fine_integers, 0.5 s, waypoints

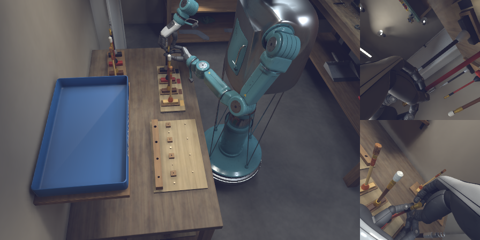R 433 -121 245, -1 -1 -100, 97 25 -1, 17, tips 15 31 124, 23 63 125, 6 63 126. L 438 -138 203, 96 -26 0, 26 96 -11, 0, tips 11 -25 125, 20 -38 111, 6 -40 110. Base. Camera 536 1050 1104, -10 -63 -77, -99 11 4
43288,-12137,24528,19213,24840,-154,1717,1525,3061,12436,2330,6269,12523,596,6286,12559,43775,-13819,20308,1232,15733,-2951,0,1140,-2521,12522,1981,-3835,11130,553,-4035,10992,0,0,0

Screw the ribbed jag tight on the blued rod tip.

43266,-12336,24528,10076,29778,-103,1720,1521,3069,12438,2330,6290,12529,598,6278,12562,43775,-13861,20304,1167,15790,-2947,25,1330,-4513,12049,1811,-3074,10525,697,-3421,10552,-1,-6,2
